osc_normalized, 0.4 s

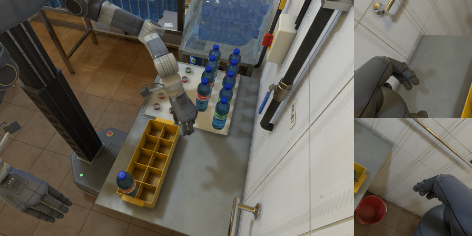R 400 -430 358, 0 0 -100, 100 0 0, 96, tips 15 -12 123, 21 106 124, 4 106 125, -13 107 122, -28 104 102. L 613 -26 250, 0 -1 -100, -84 54 0, 43, tips 15 -17 124, 24 -76 126, 7 -75 125, -10 -41 66, -21 -40 60. Base. Camera 790 -457 995, -23 51 -83, 92 40 -1

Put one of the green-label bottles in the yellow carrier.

[0.000, 0.000, 0.000, 0.000, 0.000, 0.000, -1.00, 0.000, 0.000, 0.000, 0.000, 0.000, 0.000, 0.000, 0.000, 0.000, 0.000, 0.000, 0.000, 0.000, 0.000, 0.000, 0.264, 0.548, 0.000, 0.008, 0.003, 0.255, 0.09, 0.000, 0.000, 0.000, 0.000, 0.000, 0.000, 0.000, 0.000, 0.000, 0.000, 0.000, 0.000, 0.000, 0.000, 0.000, 0.000, 0.000, 0.000]
